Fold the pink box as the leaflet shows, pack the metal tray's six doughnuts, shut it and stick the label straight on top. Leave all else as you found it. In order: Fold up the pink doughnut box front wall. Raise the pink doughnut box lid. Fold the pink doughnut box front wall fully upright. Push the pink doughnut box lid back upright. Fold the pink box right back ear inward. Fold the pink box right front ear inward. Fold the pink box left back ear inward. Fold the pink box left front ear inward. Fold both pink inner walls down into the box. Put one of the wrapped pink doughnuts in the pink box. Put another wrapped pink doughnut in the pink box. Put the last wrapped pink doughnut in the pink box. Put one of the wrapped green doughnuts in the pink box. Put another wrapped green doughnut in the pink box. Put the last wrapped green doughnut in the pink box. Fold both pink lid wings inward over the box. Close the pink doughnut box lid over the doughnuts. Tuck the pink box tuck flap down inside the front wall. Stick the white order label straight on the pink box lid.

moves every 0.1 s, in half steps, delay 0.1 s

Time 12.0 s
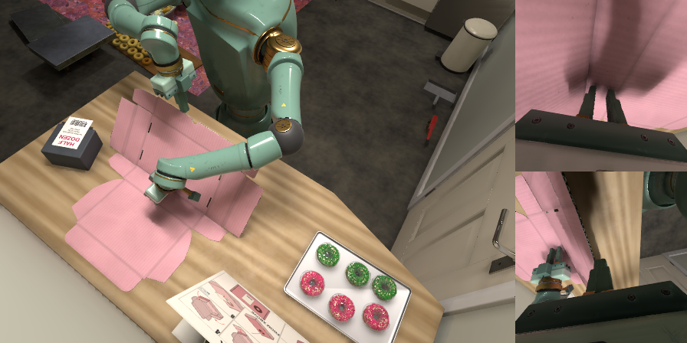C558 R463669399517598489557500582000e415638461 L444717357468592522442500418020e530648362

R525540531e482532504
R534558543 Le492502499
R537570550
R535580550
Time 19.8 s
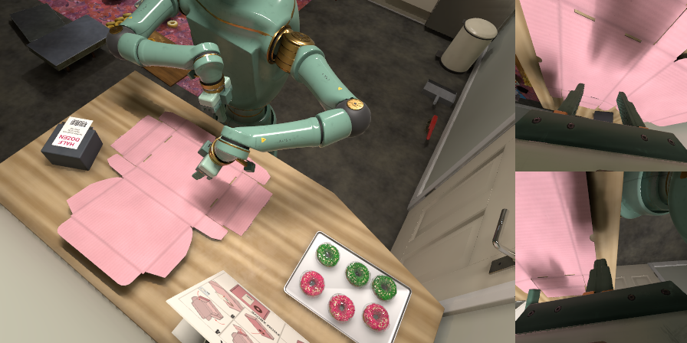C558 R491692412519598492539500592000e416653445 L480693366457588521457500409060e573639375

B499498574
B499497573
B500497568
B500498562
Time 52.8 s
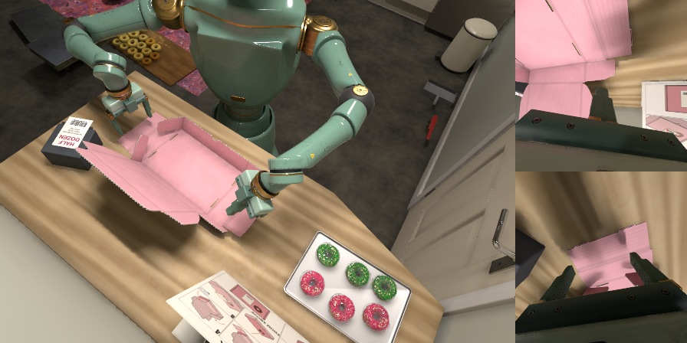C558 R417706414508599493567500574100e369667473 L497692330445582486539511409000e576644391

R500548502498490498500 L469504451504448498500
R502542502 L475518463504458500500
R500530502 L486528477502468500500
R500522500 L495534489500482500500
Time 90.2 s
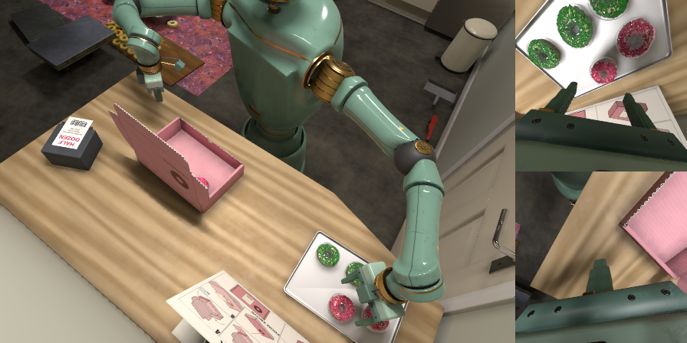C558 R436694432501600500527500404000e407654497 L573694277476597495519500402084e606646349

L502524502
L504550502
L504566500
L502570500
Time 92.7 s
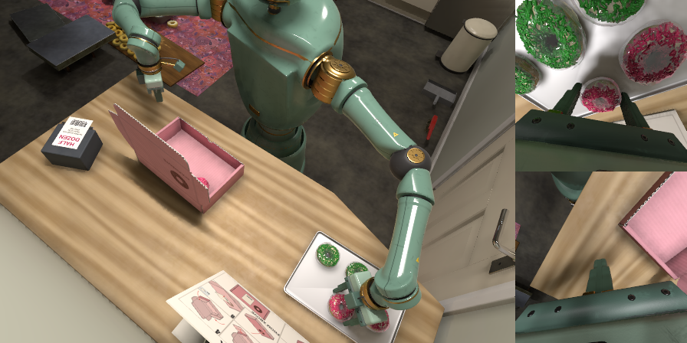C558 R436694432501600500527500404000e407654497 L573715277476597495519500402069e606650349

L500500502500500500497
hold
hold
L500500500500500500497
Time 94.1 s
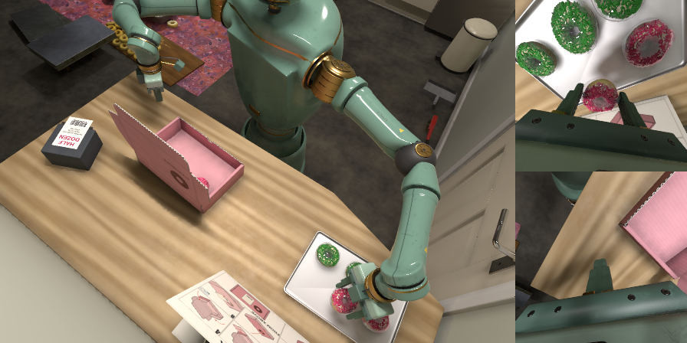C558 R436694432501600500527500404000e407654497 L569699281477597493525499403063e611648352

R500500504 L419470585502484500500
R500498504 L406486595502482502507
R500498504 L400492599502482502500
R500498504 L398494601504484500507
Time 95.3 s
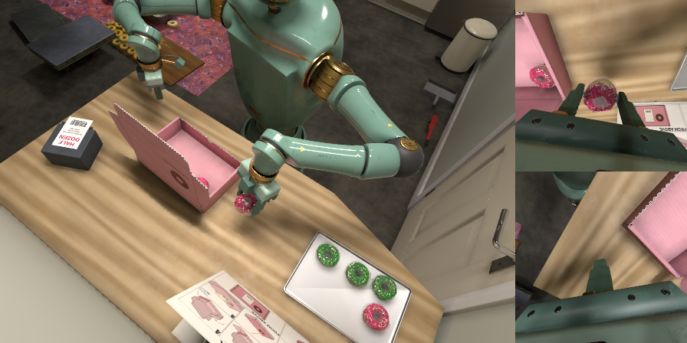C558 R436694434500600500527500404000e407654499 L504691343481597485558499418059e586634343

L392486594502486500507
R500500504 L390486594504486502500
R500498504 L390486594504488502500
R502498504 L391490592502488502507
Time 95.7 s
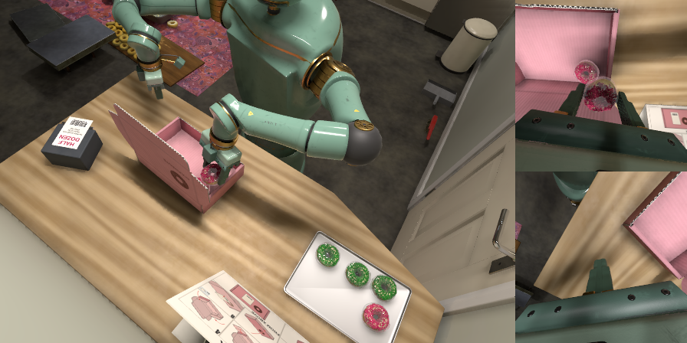C558 R436694435500600500527500404000e407654499 L483688360482597484565499424058e563625343

L389494592502486502500
L387504589502486502500
R500498504 L389518584500486500500
L410548562500488502507
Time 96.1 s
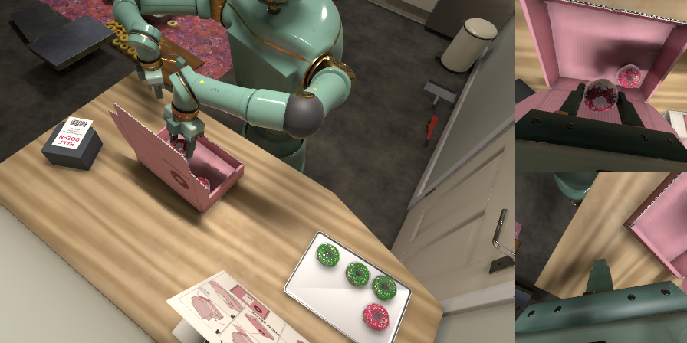C558 R436694435500600500527500404000e407654500 L458688379484597482573499432057e533618354

L434574540502490502500
R504498500 L460582518502494502500
R502498502 L478578504
L488568501
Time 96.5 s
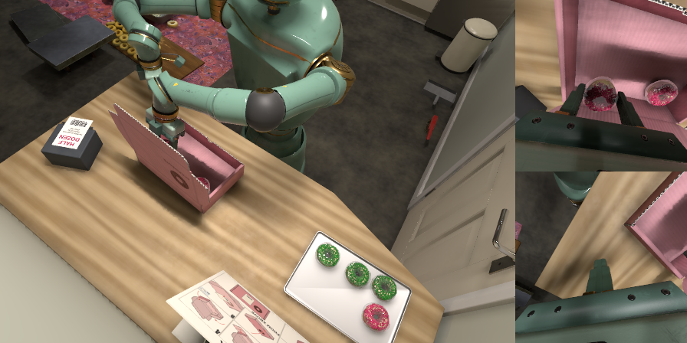C558 R436694436500600500527500404000e407654500 L445703386486597481577499437056e515626364

L492556501500500502507
R502500502 L496542502
L500528500
L502514500
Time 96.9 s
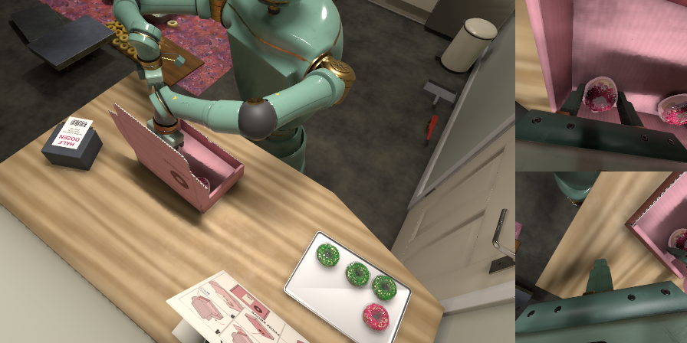C558 R436694436500600500527500404000e407654501 L444715386485597481577500437056e511635364

hold
L502502502502500500507
hold
hold
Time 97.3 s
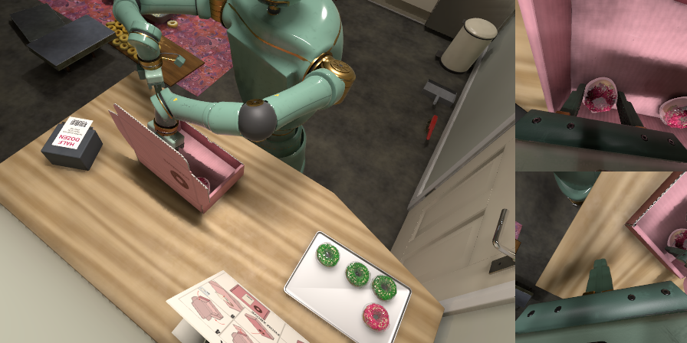C558 R436694436500600500527500404000e407654501 L444715386484597481577500437055e511635364

L502502502500500498519
hold
hold
L500500500
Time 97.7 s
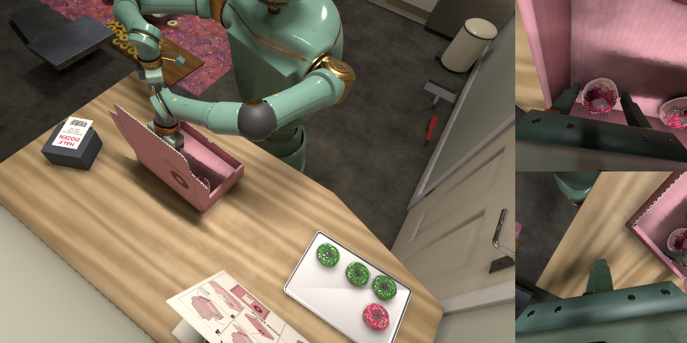C558 R436694436501600500527500404000e407654501 L444716386485597481577500437074e511636364

L502486500
L504462502
L508442503
L512432503
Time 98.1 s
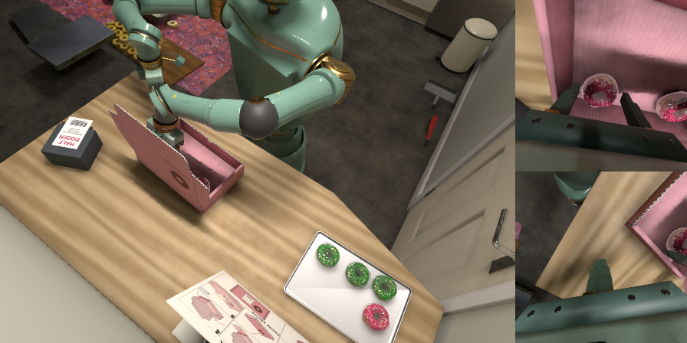C558 R436694436501600500527500404000e407654501 L444709386485597481577500437074e513631364

L514434503
L512440503
L508458503
L504482500
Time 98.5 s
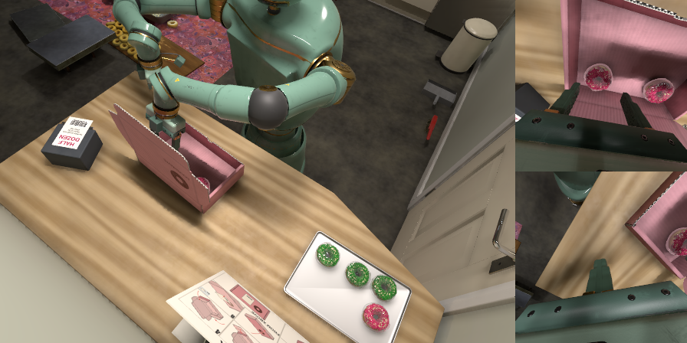C558 R436694436501600500527500404000e407654501 L447697386485597481577500437074e516624364

hold
hold
Le500508496
Le501528486
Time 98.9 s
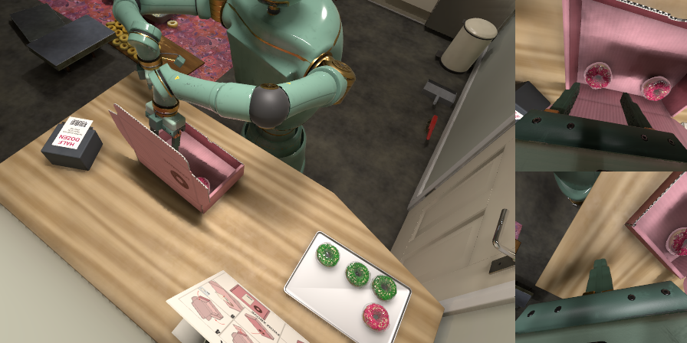C558 R436694436501600500527500404000e407654501 L447696386485597481577500437074e517623364

Le500546480
Le500552480
hold
hold
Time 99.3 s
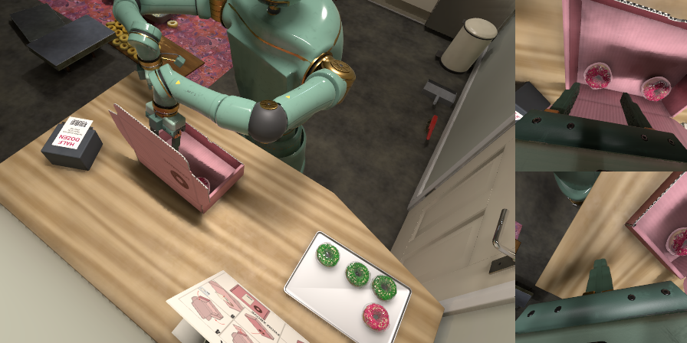C558 R436694436501600500527500404000e407654501 L447696386485597481577500437074e517632360

Le500508498
hold
hold
L528494483500498502510
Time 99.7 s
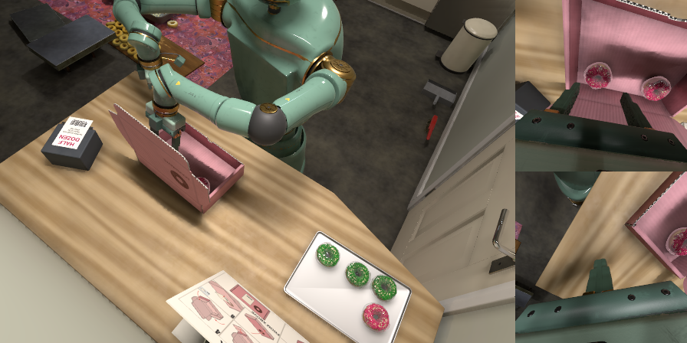C558 R436694436501600500527500404000e407653501 L447696386485597481577500437074e517634360

L560488462502496502500
L586482442502494504500
R502498500 L603478428502490504500
L614478421502488504500
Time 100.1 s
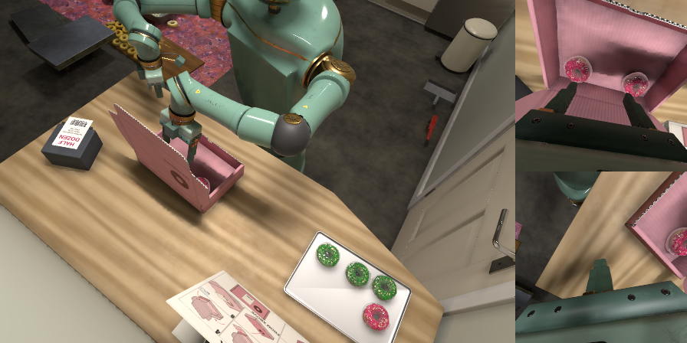C558 R436694436501600500527499404000e407654501 L461693377483597481580503439084e529632351

L619478417500486502500
L621480417500484502500
L619482417500482502500
L617482415498480500500
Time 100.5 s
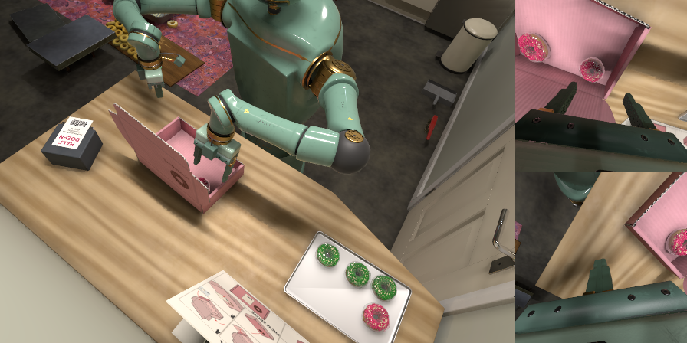C558 R436694436501600500527499404000e407653501 L487688358481596480586506449084e559631341

L617484413498480500500
L617486413498480500500
L619486411498480500500
L617488411498478500500
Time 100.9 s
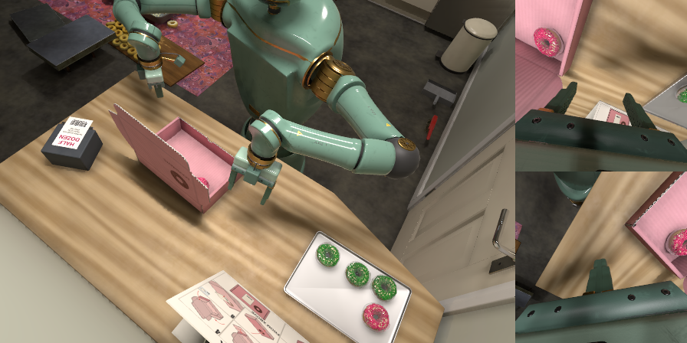C558 R436694436501600500527499404000e407653501 L512685339483596477592507462084e590637343

L615490409496478500500
L615494409496478498500
L617496409496478498500
L617496409496478498500
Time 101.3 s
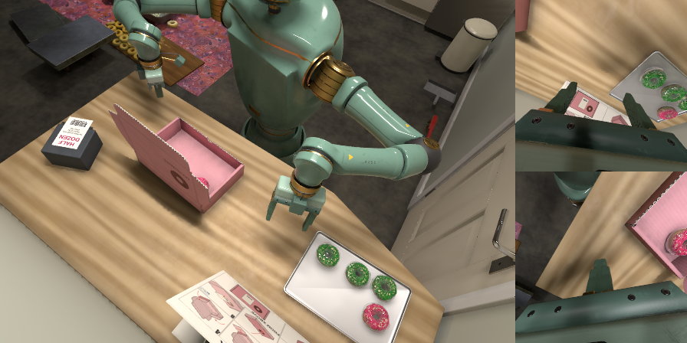C558 R436694436501600500527499404000e407653501 L537683319487595473597507477084e611646352

L616496407496478498500
L616500405494478497500
L616504407494478497500
L614506407494476497500e509510511
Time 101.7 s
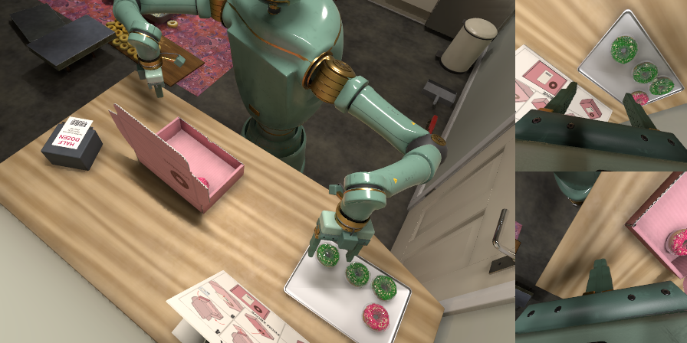C558 R436694436501600500527499404000e407653501 L562684298492595469600506493084e620651359

L612508406492476495500e500506502
L612516406493474493500e492500495
L603526416493474493500e489494491
L572538443493480493500e492498495
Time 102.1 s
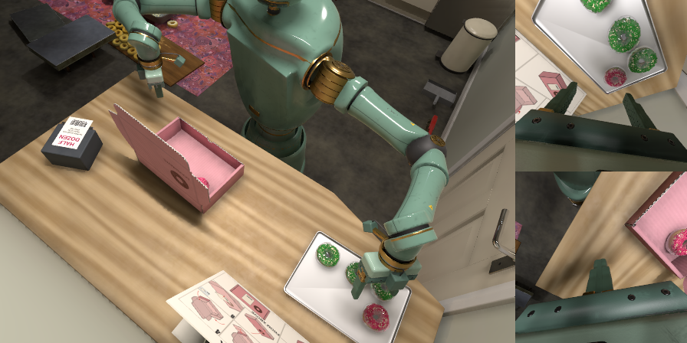C558 R436694436500600500527500404000e407654501 L586687278501594465599503511084e620652359

L537544469493486493500e498502500
L515528487e500502502
L506508497e502502504
Le502502502
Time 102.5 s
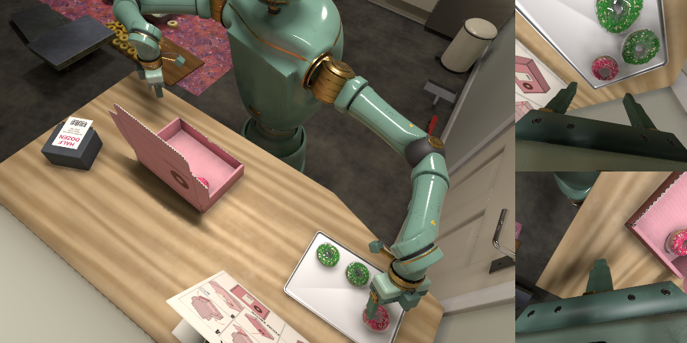C558 R436694436500600500527500404000e407653501 L594694271507592462598500519084e619652358

hold
hold
hold
L500524500
L500552498
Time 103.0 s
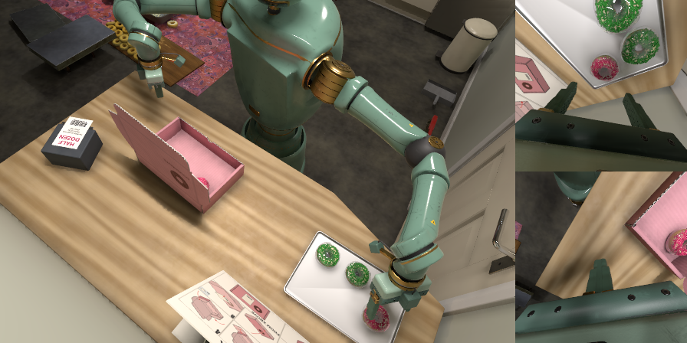C558 R436694436500600500527500404000e407654501 L594695271507592462598500519084e619652358

L500566498
L500570500
L500564500
L500552500
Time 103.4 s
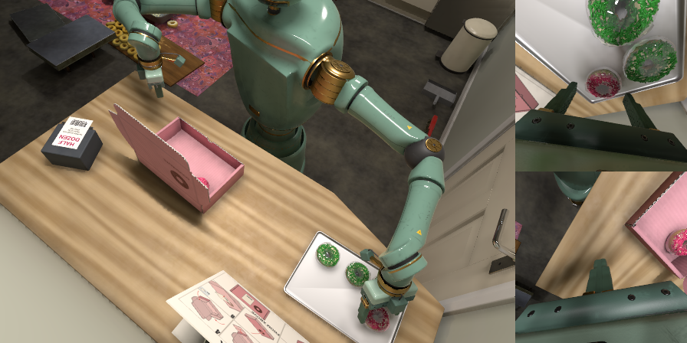C558 R436694436500600500527500404000e407654501 L594711271508592462598500520084e619653358

L500528502
hold
hold
L500498500
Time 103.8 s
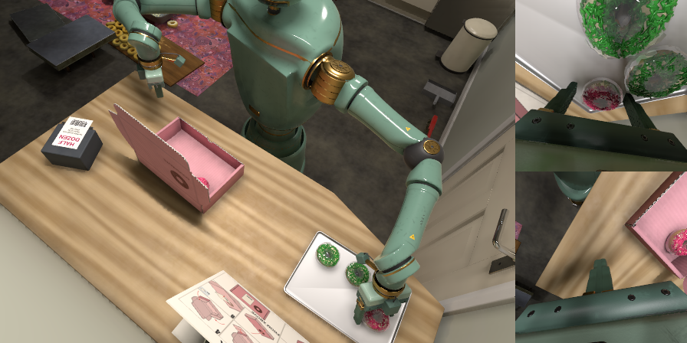C558 R436694436500600500527500404000e407653501 L594715271507592462598500519084e619653358

L500500500500500500497
hold
L500498500500500500497
hold
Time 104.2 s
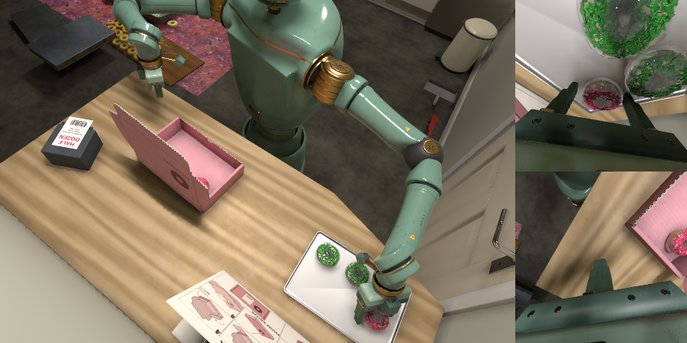C558 R436694436500600500527500404000e407654501 L594715271507592462598500519078e618653358

L502498502500500500497
hold
L500498500500500500497
hold
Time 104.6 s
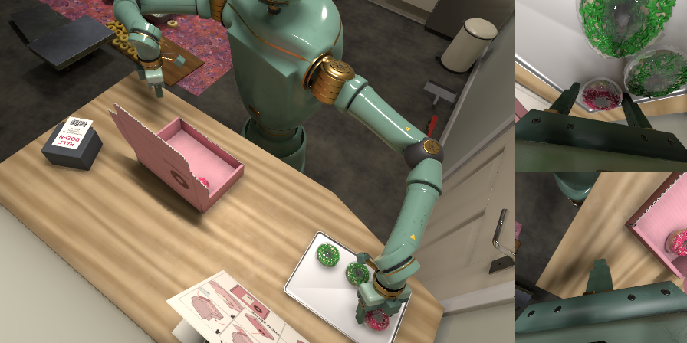C558 R436694436500600500527500404000e407654501 L594715271507592462598500519072e619653358

L500500500500500500497
hold
L502500502500500500497
hold
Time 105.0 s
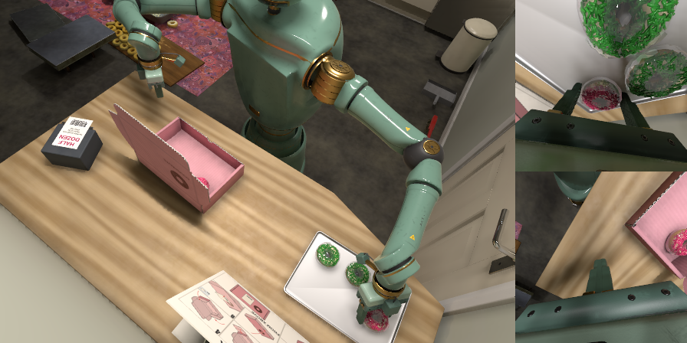C558 R436694436500600500527500404000e407654501 L594715271507592462598500519066e618653357

L500498500500500500497
L500498500
hold
L500498502500500500497
hold
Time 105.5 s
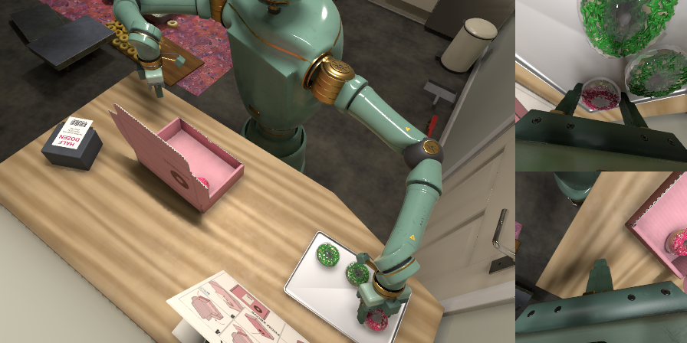C558 R436694436500600500527500404000e407654501 L594715271507592462598500519065e618653357

hold
L502500500498500500497
hold
L500482500500500500500
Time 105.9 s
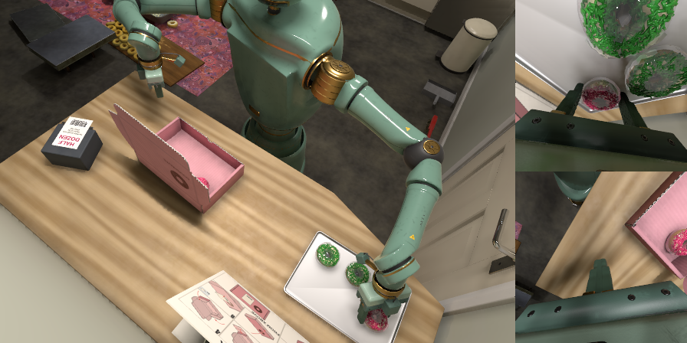C558 R436694436500600500527500404000e407654501 L594715271507592462598500519063e619653358

L500452500502500500497
L485430515500502500500
L458424538500504500500
L432436560502504500500
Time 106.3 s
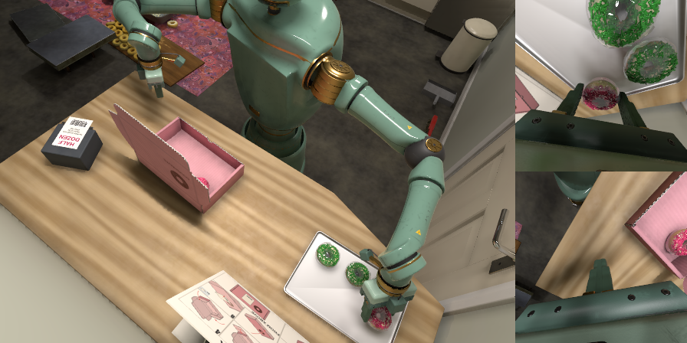C558 R436694436500600500527500404000e407653501 L592706272507592461598500519061e620653359

L408458575502506500497
L397476584500508500500
L395484588500506500500
L393486590502506500500
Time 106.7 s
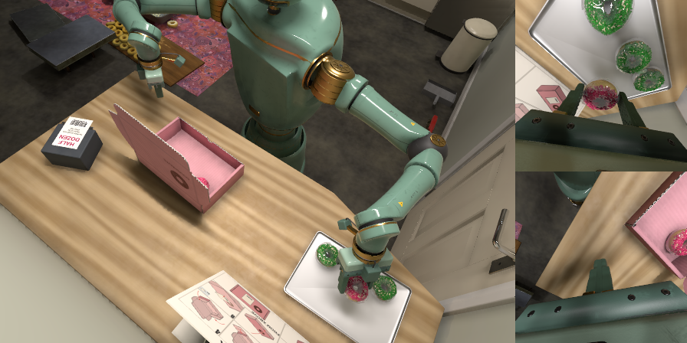C558 R436694436500600500527500404000e407654501 L574696288505592461599500514060e622652360

L391488590504508500497
L391490590504508500500
L391490590502506502500
Re500500500 L393490590502506500500e434476455
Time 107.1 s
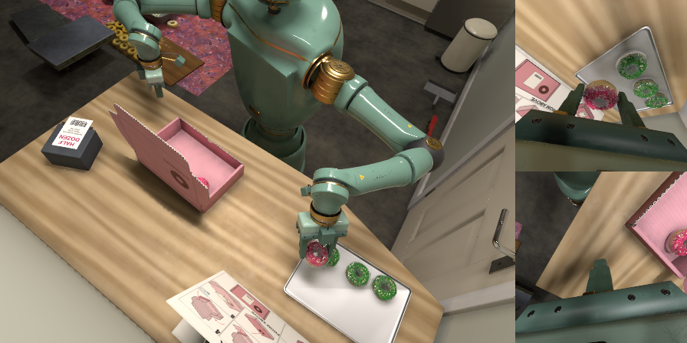C558 R436694436500600500527500404000e407653501 L547693309503592461600500508059e612649353

L391492590502508500500
L391490588502508500497
L391492590502508500500
L391492590502508500500
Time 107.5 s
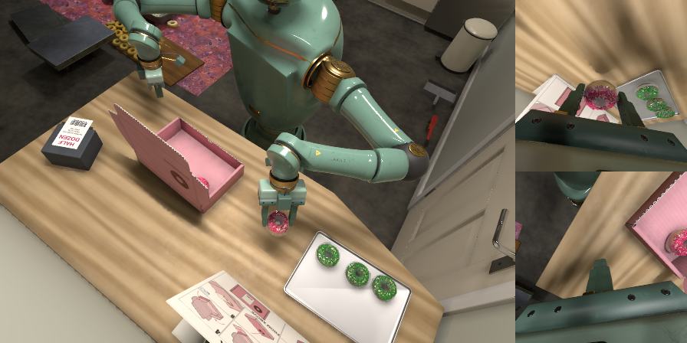C558 R436694436500600500527500404000e407653501 L527691326501592461600500504058e598644345

L391492590502508502500
L391492590502508502500
L391494590502508500500
L389496588502508500500
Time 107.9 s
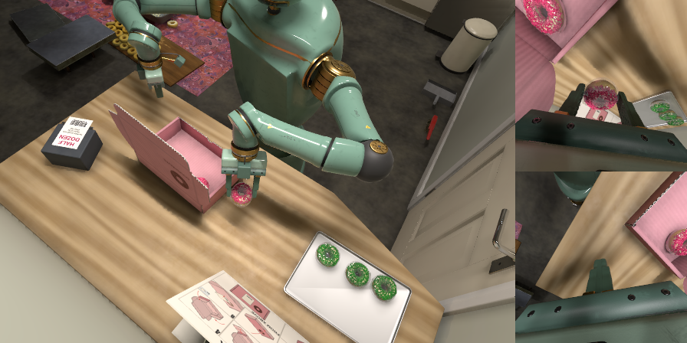C558 R436694436500600500527500404000e407653501 L500689348499592461600500497057e562633341

L389498588502510502497
L389502586500512502500
L387508583500512500500
L401528571502510500500e393522546
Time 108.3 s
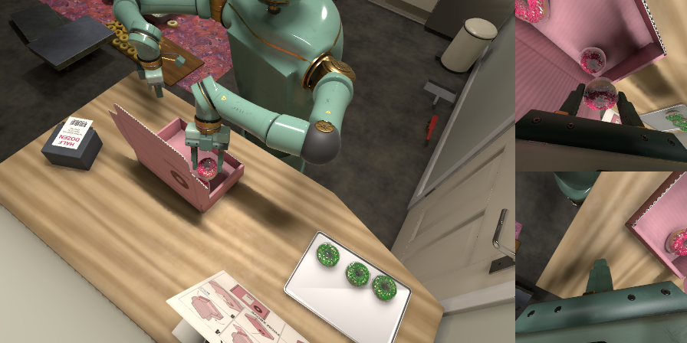C558 R436694436500600500527500404000e407653501 L478688364497592461600500491057e540629346

L425556547502510502500e425552529
L452574521500508502500e454562514
L476578504e476564504
L490570497500502502500e492554497
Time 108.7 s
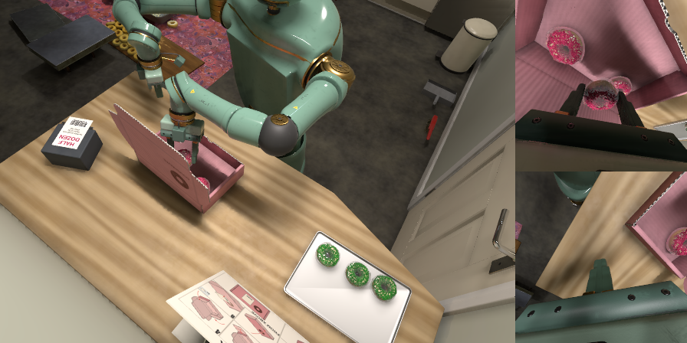C558 R436694436500600500527500404000e407653501 L461699374495592461599499484057e522637354

L496558496
L498546498
L500534500
L500520500
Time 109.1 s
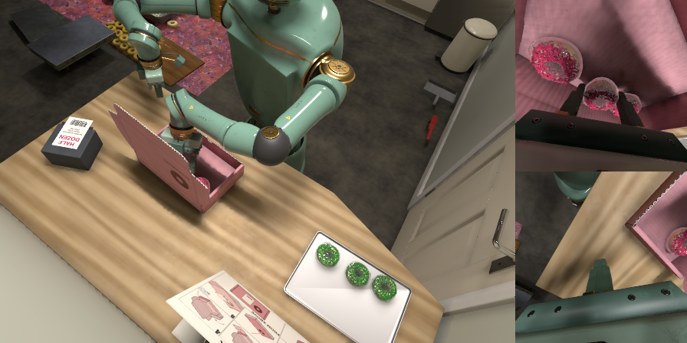C558 R436694436500600500527500404000e407653501 L459712374494592461599500483056e520647354

L500508500
hold
hold
L502500500500500500518
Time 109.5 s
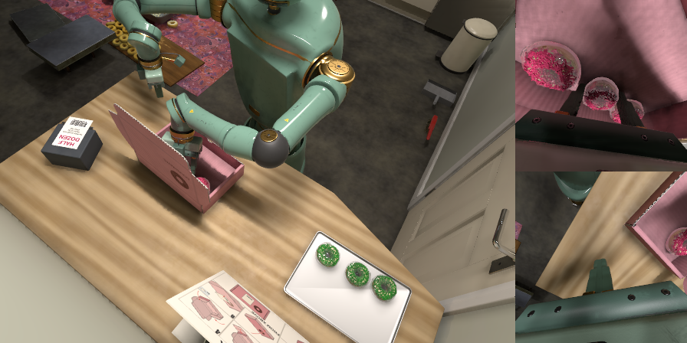C558 R436694436500600500527500404000e407653501 L459715373494592461599500483056e520649354

hold
hold
hold
L500494502
L502468502
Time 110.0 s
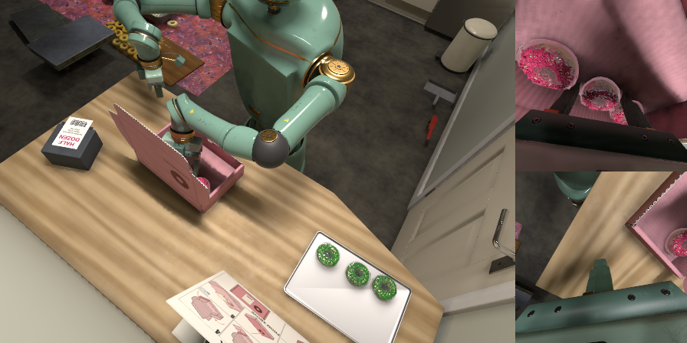C558 R436694436501600500527500404000e407653501 L459715373494592461599500483074e520649354

L504440502
L505424507
L513420507502502500510
L537426494504514498500e544462478
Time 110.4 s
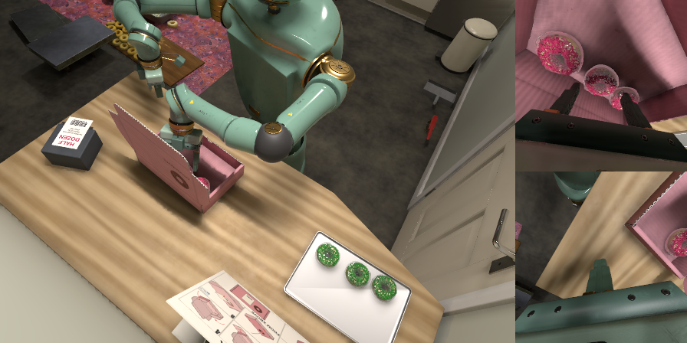C558 R436694436500600500527500404000e407653501 L460704374493592461599500483074e521641354

L565440474505526494500
L591464453507532493500
L610482438509536493500
L619492433509534491500
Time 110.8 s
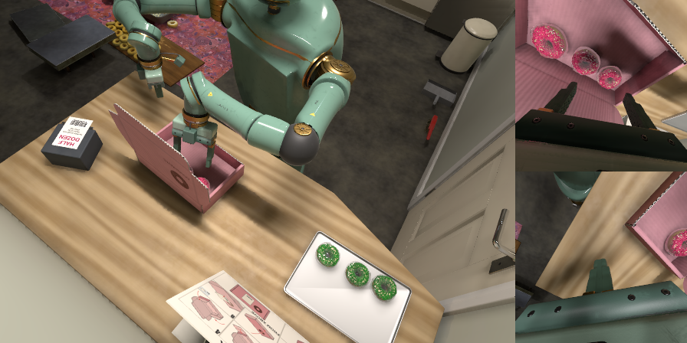C558 R436694436501600500527499404000e407653501 L473691369490594466594498467084e538635346

L621494431507532491500e651536473
L619496431507532491500e656540489
L619500431507532491500
L615500433507530491500
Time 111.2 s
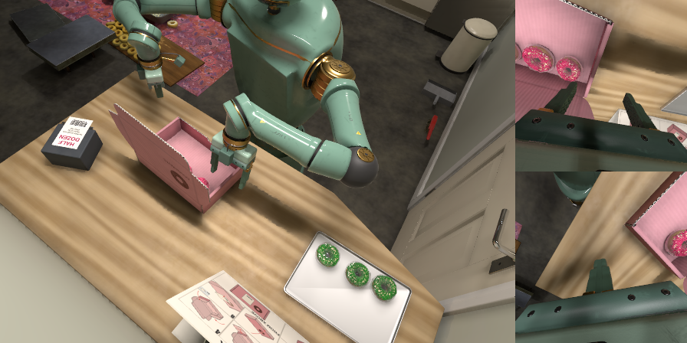C558 R436694436501600500527499404000e407654501 L499690354487596476582496443084e572643339

L611498434505528490500
L607498434505528490500
L607500436507530491500
L607500434507530491500
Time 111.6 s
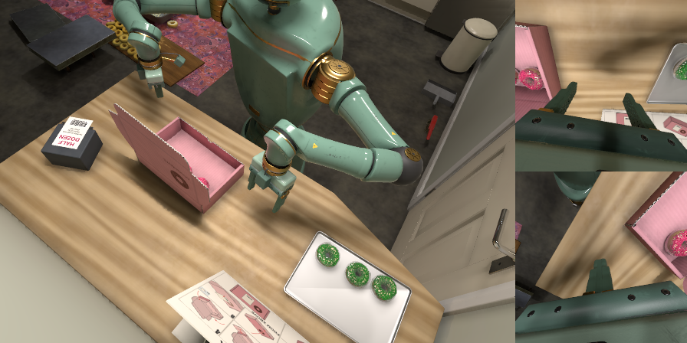C558 R436694436501600500527499404000e407654501 L523689339488598483567495426084e601648346

L609500432507530491500
L611498430507532491500
L613500431507534489500
L611504430507534487500
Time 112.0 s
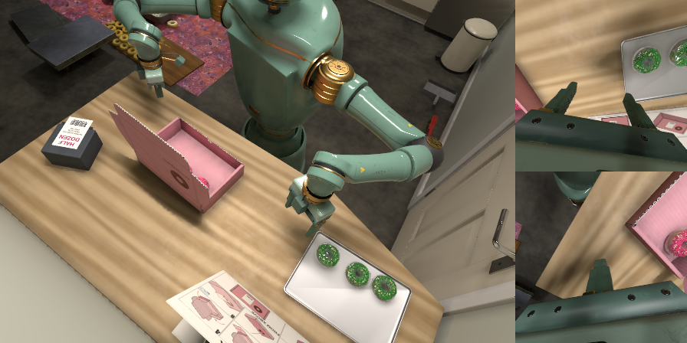C558 R436694436501600500527499404000e407654501 L546689324491599492547497412084e617649356

L605508434507534487500
L575522453505528490500
L541534476503520492500
L517526490
